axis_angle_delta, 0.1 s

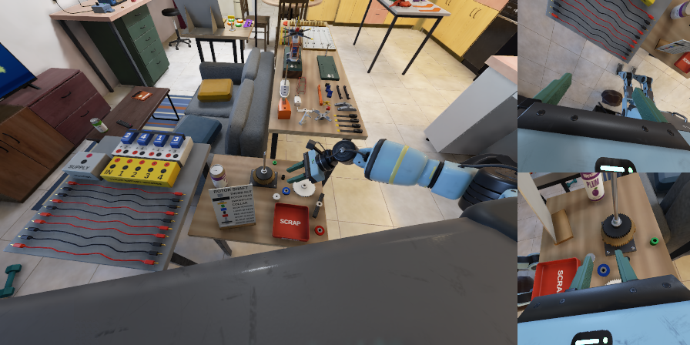R 517 -193 101, 16 72 -67, 97 -23 -1, 41. L 309 430 510, 0 0 -100, 0 -100 0, 110. Base. Head -9 55. Camera 171 -12 652, 56 -9 -82, -16 -99 0

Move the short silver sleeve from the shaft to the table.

right position: 3.5 2.4 0.0; rotation: -0.04 -0.21 -0.98 2.6
left position: 0.0 0.0 0.0
base: 0.0 0.0 0.0
